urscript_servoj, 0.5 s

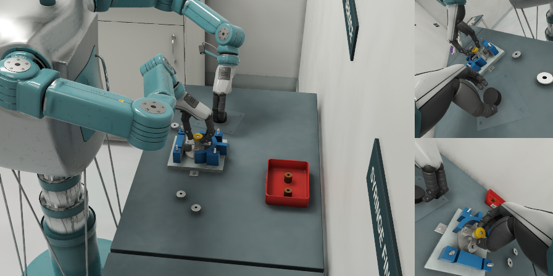R joints 84 10 -98 112 42 -102 116, 419 1 72, 1 1 -100, 97 -24 0, 20, tips 8 29 124, 24 64 125, 6 64 125. L joints 73 49 -82 92 106 -58 -58, 463 178 40, 0 0 -100, 0 100 0, 52, tips 15 -14 124, 23 -80 126, 6 -80 125. Torso joints 343. Base. Camera 600 -1296 1062, -9 79 -61, 99 12 0
servoj([1.4653, 0.1737, -1.7123, 1.9526, 0.7333, -1.7782, 2.0170]) # right
rq_move(201) # right
set_thumb([0.008, 0.029, 0.124]) # right
set_index([0.024, 0.064, 0.125]) # right
set_middle([0.006, 0.064, 0.125]) # right
servoj([1.2824, 0.8578, -1.4350, 1.6078, 1.8561, -1.0179, -1.0127]) # left
rq_move(118) # left
set_thumb([0.015, -0.014, 0.124]) # left
set_index([0.023, -0.080, 0.126]) # left
set_middle([0.006, -0.080, 0.125]) # left
set_torso([0.343])
set_base([0.000, 0.000, 0.0000])

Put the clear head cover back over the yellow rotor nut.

servoj([1.5098, 0.2510, -1.6773, 2.0315, 0.7695, -1.7586, 1.9314]) # right
rq_move(164) # right
set_thumb([0.013, 0.022, 0.124]) # right
set_index([0.024, 0.071, 0.125]) # right
set_middle([0.006, 0.071, 0.125]) # right
servoj([1.2499, 0.8438, -1.4380, 1.5817, 1.8456, -0.9969, -1.0388]) # left
rq_move(119) # left
set_thumb([0.015, -0.013, 0.124]) # left
set_index([0.023, -0.080, 0.125]) # left
set_base([0.000, 0.000, 0.0001])
